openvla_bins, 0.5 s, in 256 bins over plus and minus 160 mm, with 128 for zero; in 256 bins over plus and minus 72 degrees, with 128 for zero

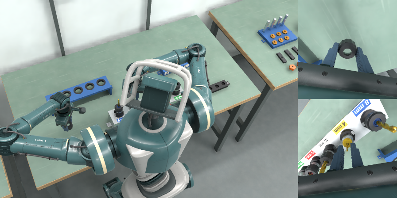R -73 -5 1627, -5 56 82, -100 -5 -3, 17. L -390 124 1599, -6 56 82, -22 80 -56, 40. Base. Camera 2307, 6 -57 -82

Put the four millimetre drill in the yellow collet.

143 91 87 129 117 112 129 207 76 105 130 107 98 73 128 128 128
